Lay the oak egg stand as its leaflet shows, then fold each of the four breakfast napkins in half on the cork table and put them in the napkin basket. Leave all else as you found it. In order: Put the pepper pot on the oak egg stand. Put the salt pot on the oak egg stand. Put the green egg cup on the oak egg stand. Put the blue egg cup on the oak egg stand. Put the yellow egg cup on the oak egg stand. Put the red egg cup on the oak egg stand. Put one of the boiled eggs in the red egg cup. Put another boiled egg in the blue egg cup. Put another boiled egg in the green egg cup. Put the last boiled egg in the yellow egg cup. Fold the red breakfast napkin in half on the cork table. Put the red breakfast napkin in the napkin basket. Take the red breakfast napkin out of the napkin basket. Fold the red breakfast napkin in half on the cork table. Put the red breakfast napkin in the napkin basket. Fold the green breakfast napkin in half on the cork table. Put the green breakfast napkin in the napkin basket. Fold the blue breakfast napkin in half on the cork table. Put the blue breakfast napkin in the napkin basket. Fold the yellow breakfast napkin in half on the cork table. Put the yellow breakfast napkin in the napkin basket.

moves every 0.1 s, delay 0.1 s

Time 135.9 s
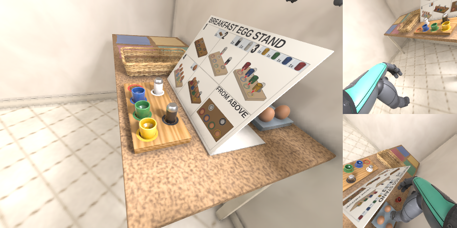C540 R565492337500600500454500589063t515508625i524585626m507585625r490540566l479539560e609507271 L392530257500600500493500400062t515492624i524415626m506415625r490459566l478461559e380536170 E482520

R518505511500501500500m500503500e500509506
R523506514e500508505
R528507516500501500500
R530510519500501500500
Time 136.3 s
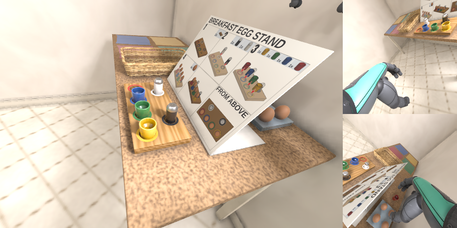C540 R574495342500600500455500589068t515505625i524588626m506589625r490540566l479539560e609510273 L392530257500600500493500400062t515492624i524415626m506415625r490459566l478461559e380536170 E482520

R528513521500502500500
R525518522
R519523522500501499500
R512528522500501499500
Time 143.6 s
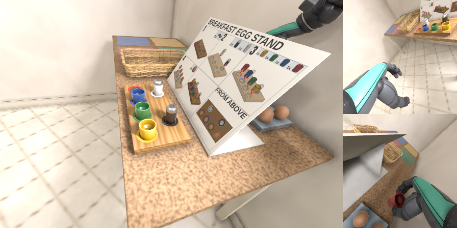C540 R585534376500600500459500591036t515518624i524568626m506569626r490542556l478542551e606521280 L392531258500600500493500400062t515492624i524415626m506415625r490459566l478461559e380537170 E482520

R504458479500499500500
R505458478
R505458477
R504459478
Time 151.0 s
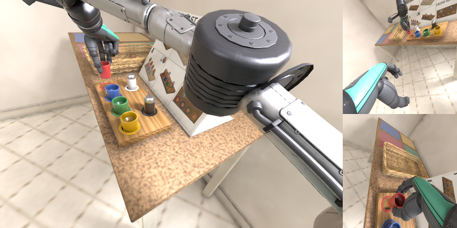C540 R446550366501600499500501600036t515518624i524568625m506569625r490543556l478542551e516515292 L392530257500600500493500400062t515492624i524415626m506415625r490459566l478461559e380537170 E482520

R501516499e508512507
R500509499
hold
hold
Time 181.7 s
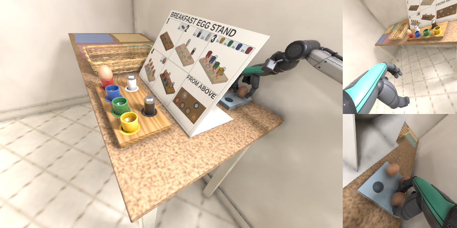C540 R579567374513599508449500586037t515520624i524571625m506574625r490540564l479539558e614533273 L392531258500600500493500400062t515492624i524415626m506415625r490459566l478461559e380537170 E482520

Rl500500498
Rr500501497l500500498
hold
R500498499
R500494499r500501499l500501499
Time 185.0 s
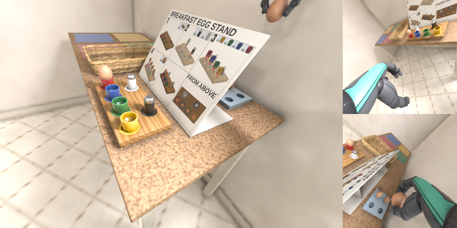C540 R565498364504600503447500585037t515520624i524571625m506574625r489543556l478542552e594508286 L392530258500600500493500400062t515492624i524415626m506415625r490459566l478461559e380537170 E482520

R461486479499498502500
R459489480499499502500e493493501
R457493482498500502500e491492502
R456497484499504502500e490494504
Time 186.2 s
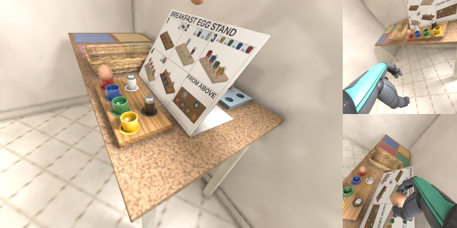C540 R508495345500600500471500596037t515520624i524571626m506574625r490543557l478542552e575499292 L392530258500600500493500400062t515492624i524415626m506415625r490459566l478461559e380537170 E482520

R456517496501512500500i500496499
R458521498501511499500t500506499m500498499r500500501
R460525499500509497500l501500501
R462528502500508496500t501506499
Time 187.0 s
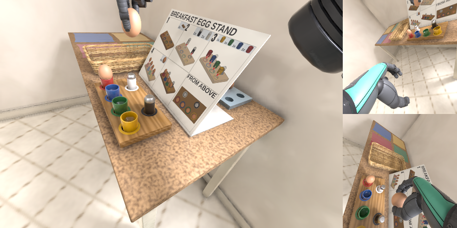C540 R474516345507600500500500600038t515520624i524571625m506574625r490542558l479541553e546499296 L392530258500600500493500400062t515492624i524415626m506415625r490459566l478461559e380537170 E482520

R469536507501508496500m500496499l500501499
R472537507501507496500r500501498
R476539505500505497500t501508499
R483539503500503498500t501509499
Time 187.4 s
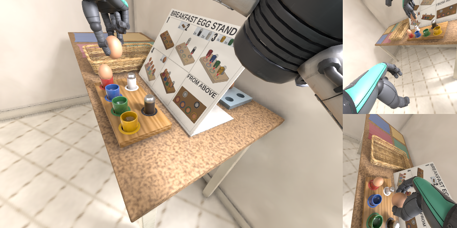C540 R461532348514599498511500599037t515520624i524571625m506574625r490543557l478541552e529504294 L392530257500600500493500400062t515492624i524415626m506415625r490459566l478461559e380536170 E482520

R492536502
R498530501t500508499m500497500
R500523500t500506499i499496499m500498500
R500514499r500500501l500500501e503502502
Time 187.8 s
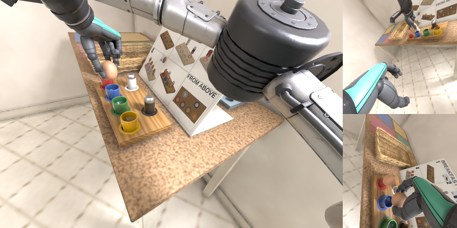C540 R456548350516599497514500599037t515520624i524571625m506574625r490543556l478542552e524512296 L392530257500600500493500400062t515492624i524415626m506415625r490459566l478461559e380536170 E482520

R501506499e502499501
Rm500497499r500499501
hold
hold
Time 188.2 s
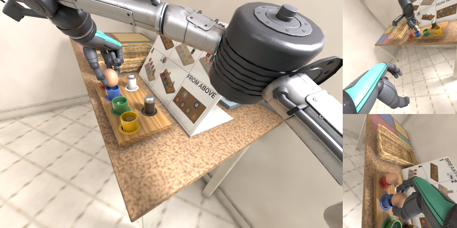C540 R456552349516599498514500599037t515520624i524571625m506574625r490543557l478542552e525513297 L392530257500600500493500400062t515492624i524415626m506415625r490459566l478461559e380537170 E482520

R500499500r500500501l501499501
hold
R500500500
R500502500
R500503500
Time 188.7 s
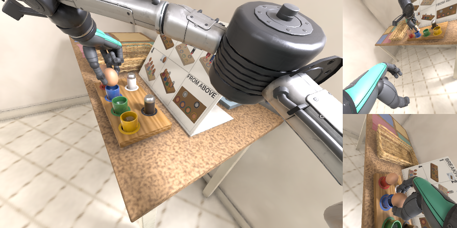C540 R456552350515599498514500599037t515520624i524571625m506573625r490542559l479541553e525513297 L392530257500600500493500400062t515492624i524415626m506415625r490459566l478461559e380536170 E482520

R500504500
R499505500
R499505500
R500505500
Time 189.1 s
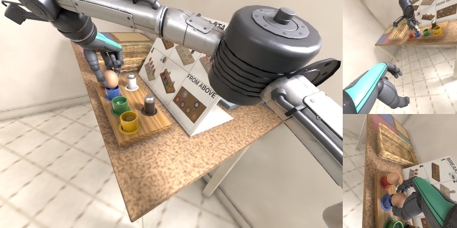C540 R456554350515599497514500599037t515520624i524571625m506573625r490542559l479541553e525514297 L392530257500600500493500400062t515492624i524415626m506415625r490459566l478461559e380536170 E482520

R501505500
R501504500
R500502500
hold
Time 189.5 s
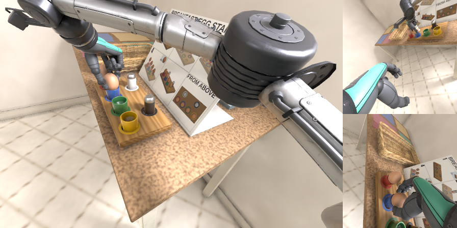C540 R456556350515599498514500599037t515520624i524571625m506573625r490542559l479541553e526515297 L392530257500600500493500400062t515492624i524415626m506415625r490459566l478461559e380536170 E482520

hold
Rt500505500i500497500m500498500
Rt500502500i500499500m500499500
Rt500499500i500501500m500501500
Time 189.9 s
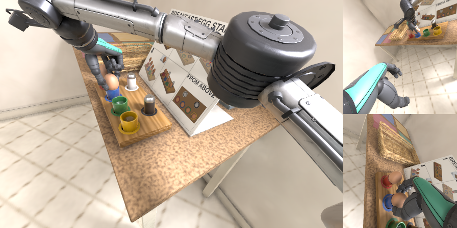C540 R456556350515599498514500599038t515519624i524571625m506574625r490542559l479541553e525515297 L392530257500600500493500400062t515492624i524415626m506415625r490459566l478461559e380536170 E482520

Rm500501500
Rt500498500i500502500m500502500
Rt500498500i500503500m500503500
Rt500495500i500506500m500505500r500500501l500500501
Rt500494500i500508500m500506500r500500502l500499502
Ri500507500r500500503l501498503
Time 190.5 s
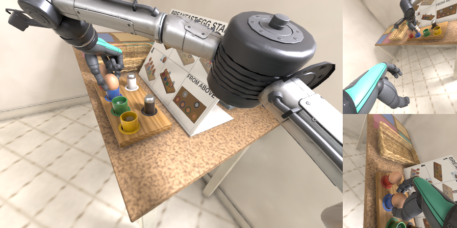C540 R456556350515599498514500599045t515516624i524575625m506578625r490542559l479541554e525515297 L392530257500600500493500400062t515492624i524415626m506415625r490459566l478461559e380536170 E482520

Rr500500503l501498503
hold
Rr500500502l500500502
Rr500500502
hold
Rr500499501l500500501
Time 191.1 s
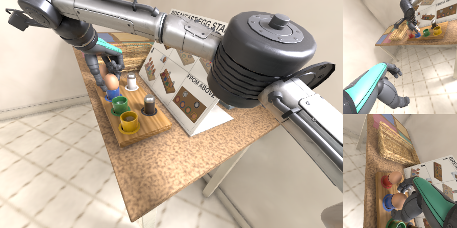C540 R456556350515599498514500599055t515511624i524582625m506582625r490542564l479539558e525515297 L392530257500600500493500400062t515492624i524415626m506415625r490459566l478461559e380536170 E482520

Rr500499501
hold
R500498500t500498500i500502500m500502500r500499501l500501501
R500492500t500497500i500504500m500504500r500499501
R500483499
R501473499
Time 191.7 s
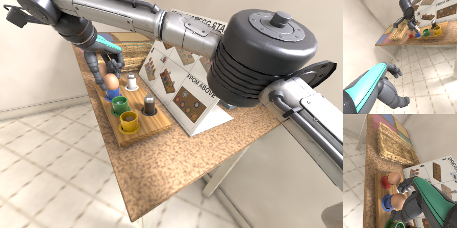C540 R456554350515599498514500599060t515509624i524584625m506584625r490540566l478539560e525514297 L392530257500600500493500400062t515492624i524415626m506415625r490459566l478461559e380536170 E482520

R503465499
R508460498500499501500
R514457496500496502500e517479498
R523457495500493503500e531478502
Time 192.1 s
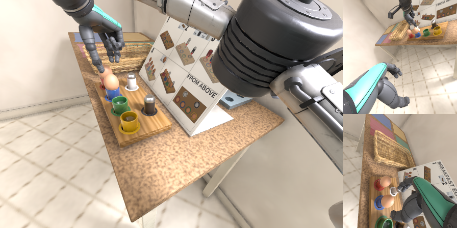C540 R458539349514599498512500599062t515509624i524586625m506586625r490540566l478539560e525509295 L392530257500600500493500400062t515492624i524415626m506415625r490459566l478461559e380536170 E482520

R528458493500491504500e538481504
R529459493500491505500e538485503
R529460493499491505500e536487500
R531460494499491504500
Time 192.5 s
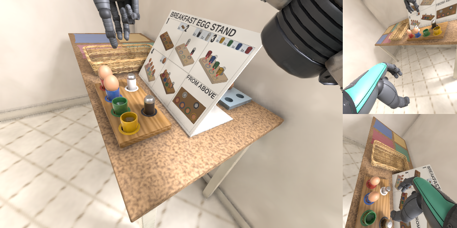C540 R469521346508600500499500600062t515508624i524586625m506586625r490540566l478539560e540501296 L392530258500600500493500400062t515492624i524415626m506415625r490459566l478461559e380537170 E482520

R533461494499492504500
R536464496499492504500
R540469498500491504500
R543474500500490503500
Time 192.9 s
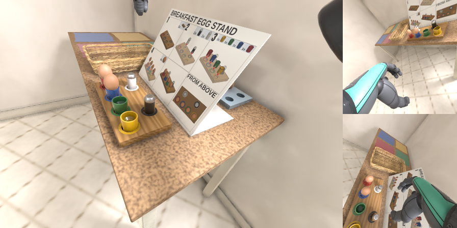C540 R484504344502600500486500599062t515508624i524586625m506586625r490540566l478539560e555497295 L392530257500600501493501400062t515492624i524415626m506415625r490459566l478461559e380536170 E482520

R545478503499489501500e535502495
R546483505499488500500e534503494
R548487506500489500500e533506494
R549491507500490500500e531509494
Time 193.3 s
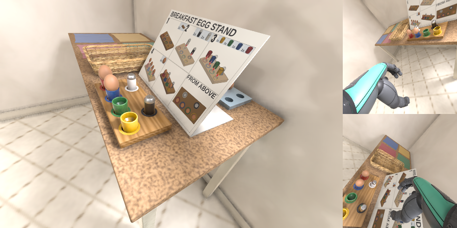C540 R503496345500600500470500595062t515508624i524586625m506586625r490540566l478539560e571498293 L392531258500600500493500400062t515492624i524415626m506415625r490459566l478461559e380537170 E482520

R549492507499490500500e528509493
R549491508499490500500e524508493
R549492508500489500500e521508494
R548495509500488500500e519507493
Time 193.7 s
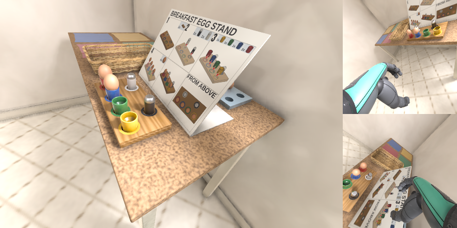C540 R525492348500600500456500590062t515508624i524586625m506586625r490540566l478539560e583502290 L392530258500600500493501400062t515492624i524415626m506415625r490459566l478461559e380537170 E482520

R548498511500488500500
R548502514499490500500
R547506516499493501500
R544512519499495501500
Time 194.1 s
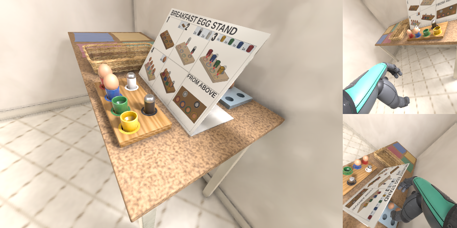C540 R546492353499600499442500581062t515508624i524586625m506586625r490540566l478539560e590505287 L392530257500600501493501400062t515492624i524415626m506415625r490459566l478461559e380536170 E482520

R541517522499495501500
R536524524498495502500
R530530524499494502500e503509503
R519537523499494501500e503511503
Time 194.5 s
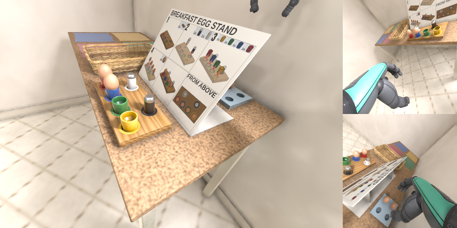C540 R563501363496600497436500576062t515508624i524586625m506586625r490540566l478539560e593509288 L392530257500600500493501400062t515492624i524415626m506415625r490459566l478461559e380536170 E482520

R508541522499494501500
R497544520499495502500
R490546517499495502500
R487545515499495501500
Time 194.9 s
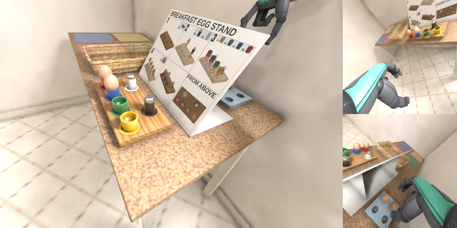C540 R565520372495600495429500571062t515508624i524586625m506586625r490540566l478539560e593515290 L392530257500600500493500400062t515492624i524415626m506415625r490459566l478461559e380537170 E482520

R487545515499496501500
R486545514499496501500
R487546512499496501500e498515504
R488541508
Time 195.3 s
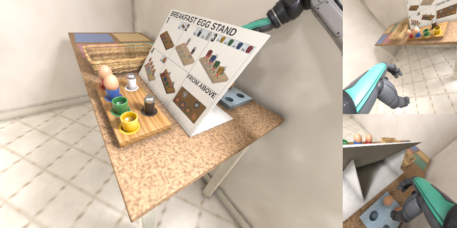C540 R560537378494600493425500566062t515508624i524586625m506586625r490540566l478539560e592524293 L392530257500600500493500400062t515492624i524415626m506415625r490459566l478461559e380537170 E482520

R490535503
R493527501
R496519500
R497510500
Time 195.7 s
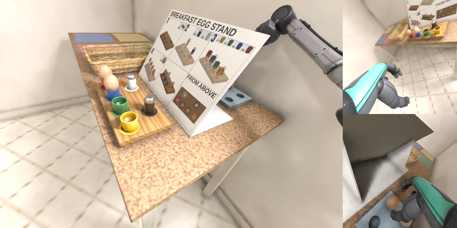C540 R555554380494599492424500565062t515508624i524586625m506586625r490540566l478539560e593530293 L392530258500600500493500400062t515492624i524415626m506415625r490459566l478461559e380537170 E482520

hold
hold
hold
R500501500
R500504500
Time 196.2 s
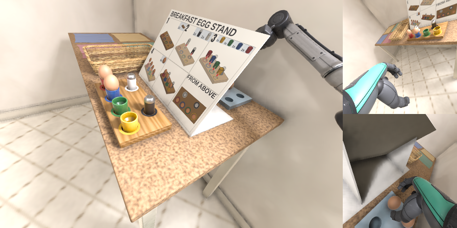C540 R555556380494599492424500565062t515508624i524586625m506586625r490540566l478539560e594531293 L392530258500600500493500400062t515492624i524415626m506415625r490459566l478461559e380537170 E482520

R500506501
R500508501
R500510501
R501511500
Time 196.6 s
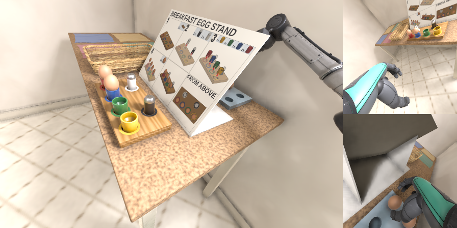C540 R554558381494599492424500565062t515508624i524586625m506586625r490540566l478539560e594532293 L392530258500600500493500400062t515492624i524415626m506415625r490459566l478461559e380537170 E482520

R501511500
R500511500
R500510499
R500508499
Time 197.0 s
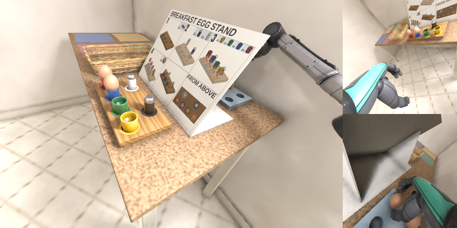C540 R555563381494599492424500565062t515508624i524586625m506586625r490540566l478539560e595534292 L392530258500600500493500400062t515492624i524415626m506415625r490459566l478461559e380537170 E482520

R500506500
R500504500
R500502500
hold
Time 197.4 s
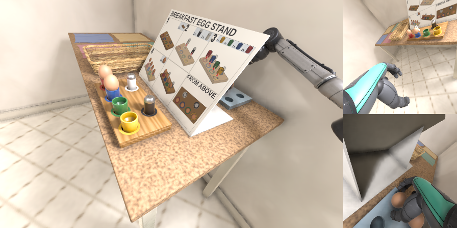C540 R555566381494599492424500565062t515508624i524586625m506586625r490540566l478539560e595535292 L392530258500600500493500400062t515492624i524415626m506415625r490459566l478461559e380537170 E482520

hold
Rt500503500i500497500m500497500
Rt500506500i500495500m500495500
Rm500495500
Rt500505500i500495500m500495500
Rt500504500i500495500m500495500
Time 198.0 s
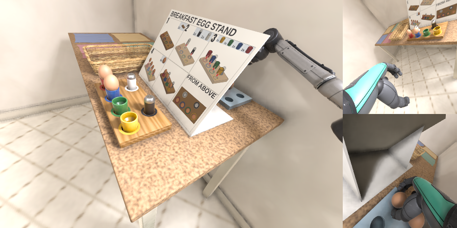C540 R555566381494599492424500565053t515513624i524581625m506581625r490540566l478539560e595535292 L392530258500600500493500400062t515492624i524415626m506415625r490459566l478461559e380537170 E482520

Rt500504500i500495500m500495500
Rt500504500i500495500m500495500
Rt500504500i500495500m500495500
Rt500504500i500495500m500495500
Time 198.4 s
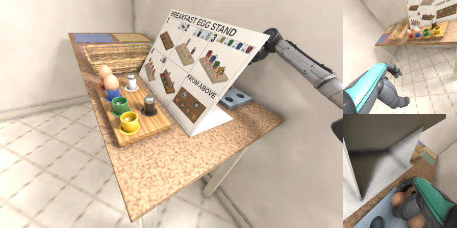C540 R555566381494599492424500565043t515518624i524576625m506576625r490540566l478539560e595535292 L392530258500600500493500400062t515492624i524415626m506415625r490459566l478461559e380537170 E482520

Rt501500500i500495500m500500499
Rt500499500i500494500m500501500
Rt500503499i500499499m500497499
Rt500509499i499497499m500495499r500501498l501500498
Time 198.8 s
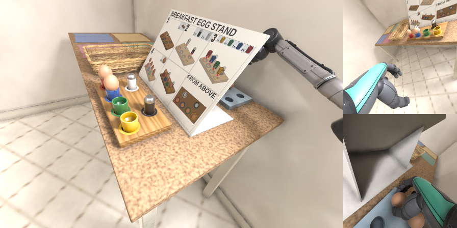C540 R555566381494599492424500565040t515518625i524571626m506575625r490540566l478539560e595535292 L392530258500600500493500400062t515492624i524415626m506415625r490459566l478461559e380537170 E482520

Rt501506499i499498499m500496499r500500497
Rl501500497
Rt500505499i500497499m500496499r500500497
Rr500500497l500500498
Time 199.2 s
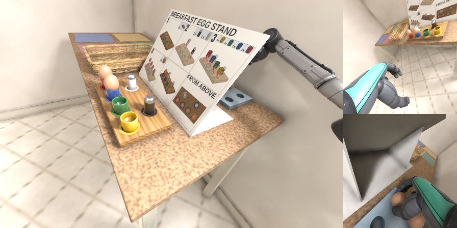C540 R555566381494599492424500565038t515519624i524571625m506574625r490540563l479539558e595535292 L392530258500600500493500400062t515492624i524415626m506415625r490459566l478461559e380537170 E482520

Rl500500498
Rr500501498l500500498
hold
R500496500
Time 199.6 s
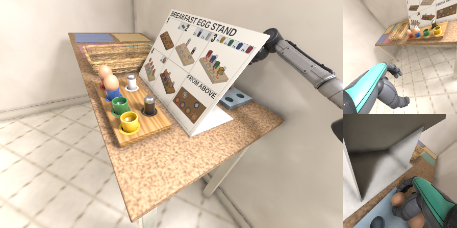C540 R555566381494599492424500565038t515519624i524571625m506574625r491541560l479540555e595535292 L392530258500600500493500400062t515492624i524415626m506415625r490459566l478461559e380537170 E482520

R500492500i499497500r499501499l500501499
R500487500
R501484500
R501483500t500507499
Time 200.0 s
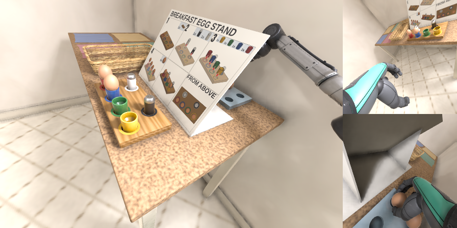C540 R555563381493599492424500565038t515519624i524571625m506573625r490542559l478540554e595534292 L392530258500600500493500400062t515492624i524415626m506415625r490459566l478461559e380537170 E482520

R501484500t500508499r500501499l500500499
R500487500i500497499m500496499r500501498l500501498
R500491500t501509499i500496499
R500494500r500501498
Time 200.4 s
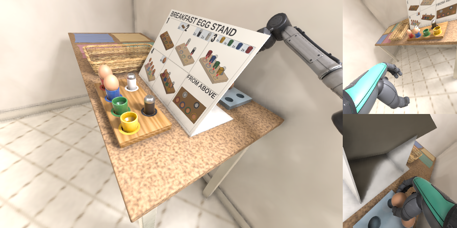C540 R555557381494599492424500565038t515519624i524571625m506573625r490542558l478541553e593532293 L392530258500600500493500400062t515492624i524415626m506415625r490459566l478461559e380537170 E482520

Rm500495499l500500499e501496499
hold
hold
R502492498
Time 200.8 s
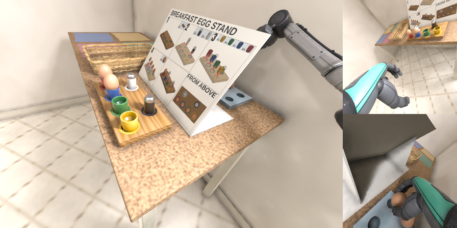C540 R555556381494599492424500565037t515519624i524570625m506573625r490543556l478541551e593530293 L392530257500600500493500400062t515492624i524415626m506415625r490459566l478461559e380536170 E482520

R504483496500501500500
R507474494501502500500
R509468492501502499500
R511461490501502499500
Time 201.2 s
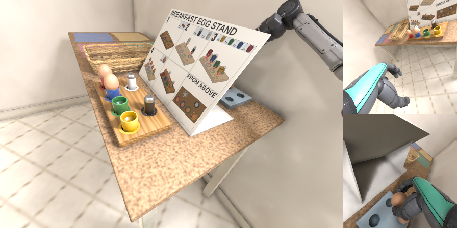C540 R557548379494600493425500566037t515519624i524570625m506573625r490543556l478541551e594529292 L392530257500600500493500400062t515492624i524415626m506415625r490459566l478461559e380536170 E482520

R511456489501503499500
R512454489500504499500
R512454489500503499500e496478498
R512454489501503499500e496477498
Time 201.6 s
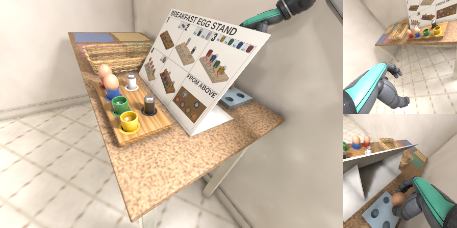C540 R562529375494600494428500570037t515519624i524570625m506573625r490543556l478541551e595522291 L392530257500600500493500400062t515492624i524415626m506415625r490459566l478461559e380536170 E482520

R511454488501504499500e494478497
R507454486501504499500e493478497
R501455484501504498500e492479497
R491457481501505498500e494480496
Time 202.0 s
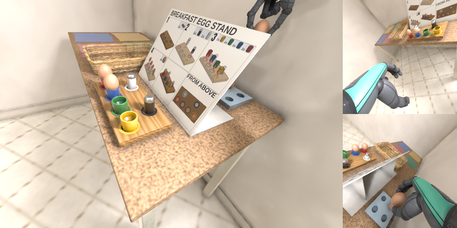C540 R566509369495600496432500573037t515519624i524570625m506573625r490543556l478541551e592513290 L392530257500600500493500400062t515492624i524415626m506415625r490459566l478461559e380537170 E482520

R483462478501506498500
R474470476501505498500
R466477476501505498500
R462483477501505498500t499509499i500497500
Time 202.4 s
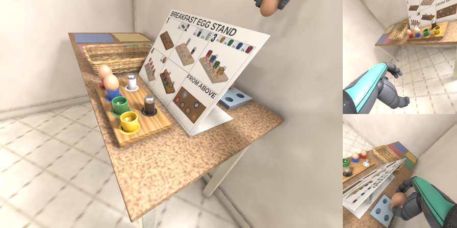C540 R557495360498600498438500579037t515519624i524570625m506573625r490543556l478541551e591506288 L392530258500600500493500400062t515492624i524415626m506415625r490459566l478461559e380537170 E482520

R459488478501505499500
R457493479501507499500e496493499
R457497481500510499500
R456501483500512500500
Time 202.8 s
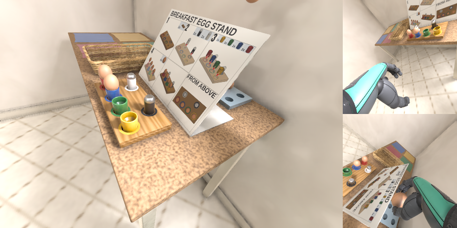C540 R539490351500600500447500585037t514520624i524570625m506573625r490543556l478541551e590504288 L392530257500600500493500400062t515492624i524415626m506415625r490459566l478461559e380537170 E482520

R455506486500514500500
R455508487500514500500
R455508487500513500500
R455509487500513500500e478490505
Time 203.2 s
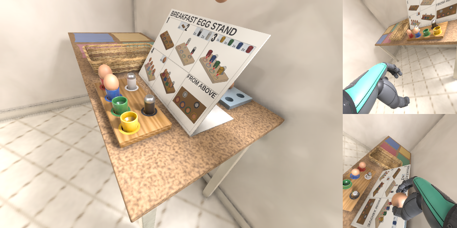C540 R520493345500600500465500594037t514520624i524570625m506573625r490543556l478541551e584502290 L392530257500600500493500400062t515492624i524415626m506415625r490459566l478461559e380536170 E482520

R455511487500514500500e476490504
R456513487500515501500t501509498e474491504
R457518488500515500500
R460521489502513499500
